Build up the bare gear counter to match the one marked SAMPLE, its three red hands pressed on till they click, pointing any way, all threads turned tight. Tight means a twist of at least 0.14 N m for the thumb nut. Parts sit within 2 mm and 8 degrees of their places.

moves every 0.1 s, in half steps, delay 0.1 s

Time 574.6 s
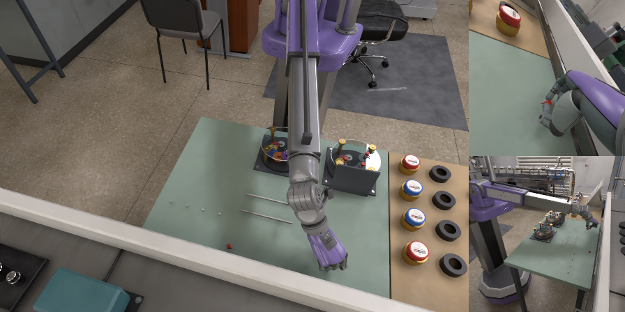C550 R552708330500600500560500420000t517536604i519558604m506534578r492530571l483531563e534655375

R484398582500556500500
R478420613500578500500
R475452632502590501500
R474480639502598501500
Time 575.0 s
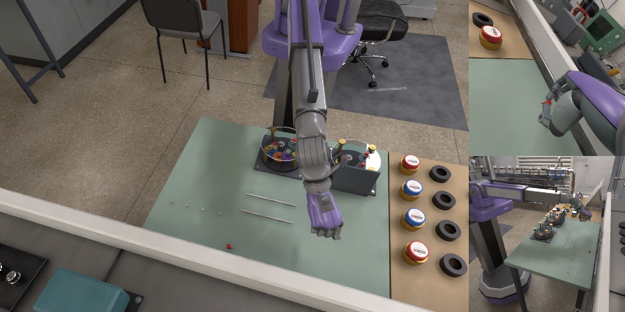C550 R548690347501600500522500402000t517536604i519558604m506534578r492530571l483531563e539639394

R474492639502600501500t501501499i501497498
R471496642502600501500t501502499i501496498m500500499r500500498l501500500
R472498641500600503500r500500497l501500499
R471500639500600503500m500500498
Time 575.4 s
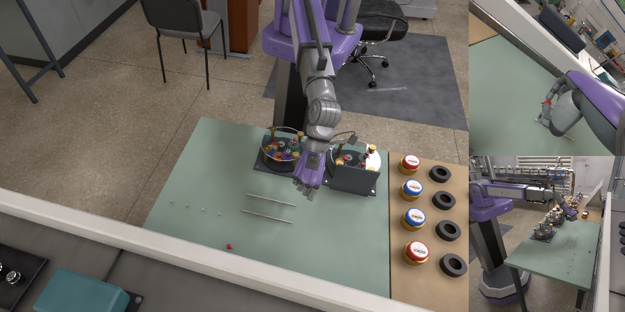C550 R543689375501600500456500410000t518536604i519558604m507534577r492530570l483531563e550636424

R471500639502600501500
R471500639504600501500
R472500635504596501500
R478502616503582503500
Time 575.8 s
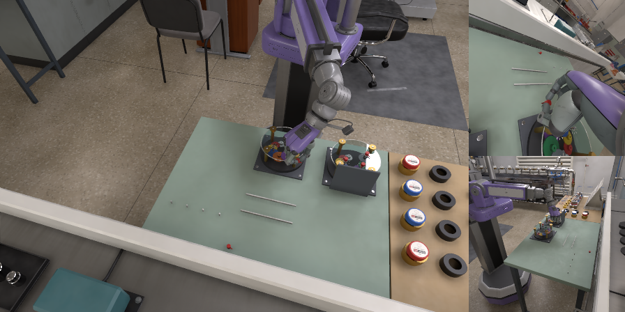C550 R537689402501600499409501458000t518536604i519558604m507534576r492530569l483531561e558636441

R482506588503562503500
R489512552504538501500
R495522524
R498522506503506500500
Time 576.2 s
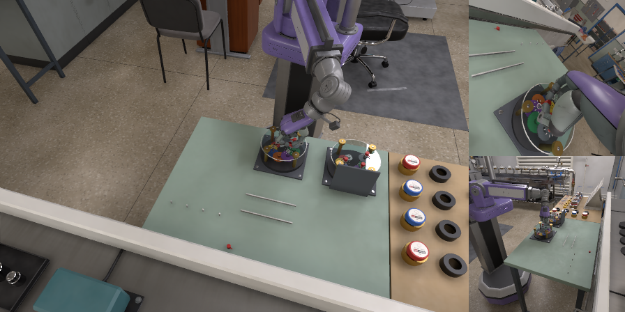C550 R534690417500600499400500494000t518536604i519558604m507534576r492530569l483531561e560637448

Rt499500499i500497498
Rm500500501r499500499l500500501
Rm500500502r499500500l500500502
hold
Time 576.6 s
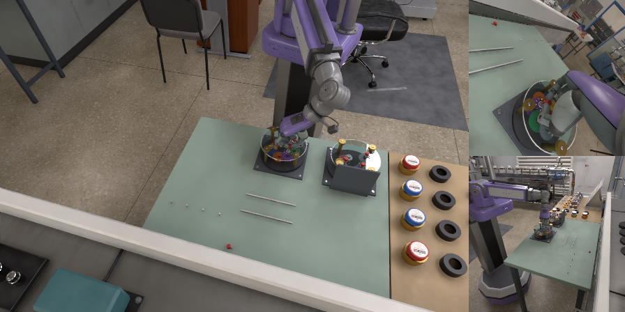C550 R534693417500600500400500496000t518536604i519558604m507534576r492530569l483531561e560639447

hold
hold
R499500502
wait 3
R497502500
R497504497
R495508496
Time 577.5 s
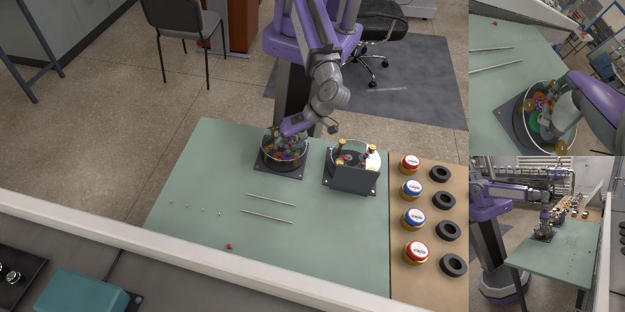C550 R534693417500600500400500496000t518535604i519558603m507534578r492530570l482531562e560639447

R496508499
R497510500
R499508502
R499506502
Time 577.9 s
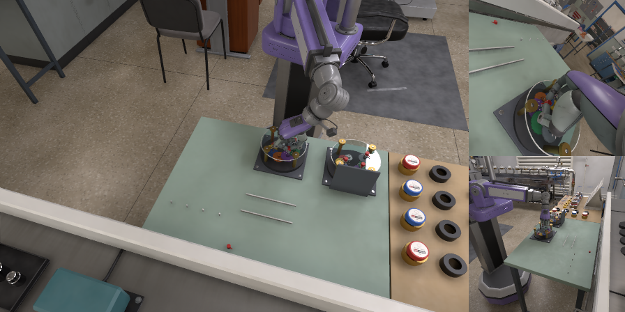C550 R534695416500600500400500496000t518535604i519558603m507534578r492530570l482531562e559641447

hold
hold
hold
Rt500501500i500499499
